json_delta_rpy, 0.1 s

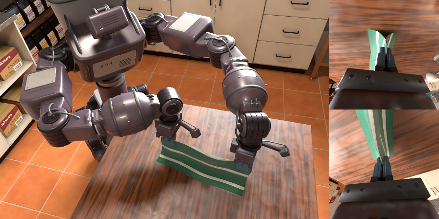R 689 17 93, 8 -9 -99, 59 -80 12, 3. L 896 169 96, 8 -10 -99, 59 -80 13, 3. Camera 1204 -226 850, -63 29 -72, 47 88 -6

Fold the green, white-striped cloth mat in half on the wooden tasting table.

{"right": {"position": {"x": 5.4, "y": -5.9, "z": 9.8}, "rotation": {"roll": -1.9, "pitch": -1.8, "yaw": 1.9}, "grip": 0.00}, "left": {"position": {"x": -1.6, "y": 1.0, "z": 10.4}, "rotation": {"roll": -2.1, "pitch": -1.8, "yaw": 2.4}, "grip": 0.00}}
